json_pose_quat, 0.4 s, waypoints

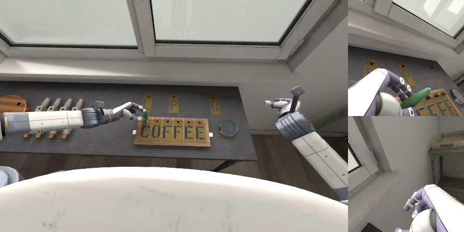R 498 -400 957, 74 20 -64, 26 -96 0, 21, tips 15 22 124, 15 72 125, 6 43 74, -10 40 66, -22 39 60. L 428 172 876, -16 -89 -44, -99 11 13, 14, tips 16 -31 124, 25 -60 126, 5 -61 125, -10 -43 56, -22 -42 51. Base. Head 4 60. Camera 116 5 1439, 50 4 -87, 7 -100 0
{"right": {"position": [0.498, -0.400, 0.957], "rotation": [0.056, -0.897, -0.121, -0.421], "gripper": 0.021, "thumb": [0.015, 0.022, 0.124], "index": [0.015, 0.072, 0.125], "middle": [0.006, 0.043, 0.074], "ring": [-0.010, 0.040, 0.066], "little": [-0.022, 0.039, 0.060]}, "left": {"position": [0.428, 0.172, 0.876], "rotation": [0.431, 0.590, -0.608, 0.311], "gripper": 0.014, "thumb": [0.016, -0.031, 0.124], "index": [0.025, -0.060, 0.126], "middle": [0.005, -0.061, 0.125], "ring": [-0.010, -0.043, 0.056], "little": [-0.022, -0.042, 0.051]}, "base": [0.000, 0.000, 0.000], "head": [0.071, 1.048]}

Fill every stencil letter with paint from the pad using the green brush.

{"right": {"position": [0.498, -0.400, 0.956], "thumb": [0.015, 0.021, 0.124], "index": [0.015, 0.073, 0.125], "middle": [0.006, 0.043, 0.075], "little": [-0.021, 0.039, 0.059]}, "left": {"position": [0.423, 0.180, 0.883], "rotation": [0.430, 0.591, -0.608, 0.309], "gripper": 0.000, "thumb": [0.018, -0.051, 0.117], "index": [0.022, -0.047, 0.121], "middle": [0.006, -0.053, 0.121], "little": [-0.021, -0.041, 0.052]}, "head": [0.074, 1.047]}
